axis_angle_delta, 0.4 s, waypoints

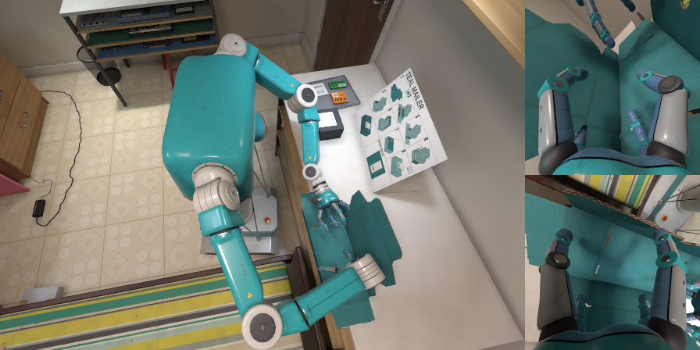R 418 -430 82, -1 9 -100, 24 97 8, 126, tips 0 -73 123, 73 0 123, 0 73 123, -73 0 123. L 436 -251 59, 42 -89 -20, -91 -42 -5, 89, tips 0 51 123, 51 0 123, 0 -52 123, -42 0 124. Base. Camera 165 -542 1014, -1 46 -89, 100 0 -1

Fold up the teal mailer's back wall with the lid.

right position: 0.8 -4.1 1.9; rotation: 0.24 -0.01 0.97 17.8; thumb: 0.0 0.0 0.0; index: 0.0 0.0 0.0; middle: 0.0 0.0 0.0; ring: 0.0 0.0 0.0
left position: -0.3 -0.1 -0.9; rotation: -0.97 0.20 -0.12 1.0; gripper: 7.3; thumb: 0.0 0.0 0.0; index: 0.0 0.0 0.0; middle: 0.0 0.9 0.0; ring: -3.3 0.0 -0.8
